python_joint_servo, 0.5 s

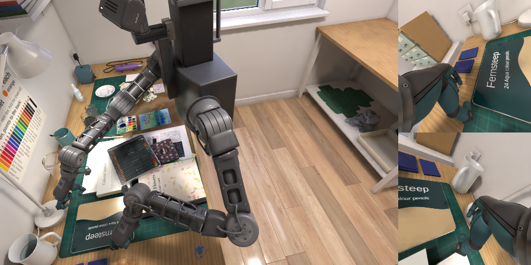R joints 52 4 -59 69 31 -64 23, 625 78 798, -1 0 -100, 86 51 -1, 29, tips 16 16 107, 16 78 108, 6 44 74, -10 40 66. L joints -1 54 -19 129 16 -87 69, 442 328 799, -1 0 -100, -87 -49 1, 30, tips 16 -16 107, 16 -78 107, 6 -44 74, -10 -40 66. Torso joints 364. Base. Camera 257 688 1678, -23 -62 -75, -92 40 -5
right.servo_j([0.907, 0.076, -1.022, 1.213, 0.549, -1.111, 0.399])
right.gripper.move(0.029)
right.move_thumb(0.016, 0.016, 0.107)
right.move_index(0.016, 0.078, 0.108)
right.move_middle(0.006, 0.044, 0.074)
right.move_ring(-0.010, 0.040, 0.066)
left.servo_j([-0.011, 0.940, -0.327, 2.252, 0.280, -1.512, 1.211])
left.gripper.move(0.030)
left.move_thumb(0.016, -0.016, 0.107)
left.move_index(0.016, -0.078, 0.107)
left.move_middle(0.006, -0.044, 0.074)
left.move_ring(-0.010, -0.040, 0.066)
torso.move(0.364)
base.move(0.000, 0.000, 0.000)

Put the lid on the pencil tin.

right.servo_j([0.916, 0.035, -1.030, 1.129, 0.562, -1.057, 0.355])
right.move_thumb(0.015, 0.016, 0.107)
right.move_index(0.016, 0.077, 0.108)
left.servo_j([-0.002, 0.903, -0.361, 2.225, 0.229, -1.527, 1.244])
